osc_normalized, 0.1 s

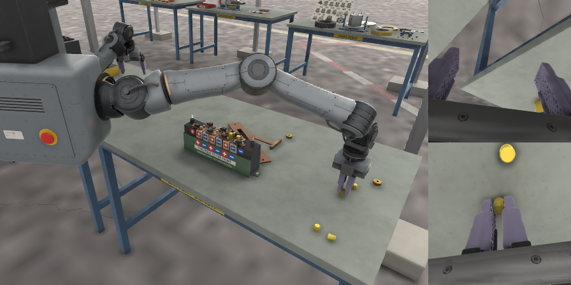R 75 -877 31, 0 0 -100, -54 -84 0, 13. L 674 -11 183, 36 2 -93, -6 100 0, 94. Base. Camera -724 -546 660, 85 9 -52, 11 -99 1

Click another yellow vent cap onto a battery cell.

[0.043, 0.106, 0.056, 0.001, -0.002, 0.027, 0.99, 0.000, 0.000, 0.000, 0.000, 0.000, 0.000, -1.00, 0.000, 0.000, 0.000]
